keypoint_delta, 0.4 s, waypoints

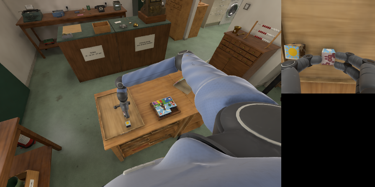R -135 916 529, 0 100 0, -37 0 93, 33, tips 0 -28 158, 15 28 159, -15 27 160. Base. Head -28 50. Camera 959, 0 77 64, 100 0 0

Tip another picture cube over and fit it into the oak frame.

R500471499494500516505499487t500502499i500499500m500497499 B500500500 E504500
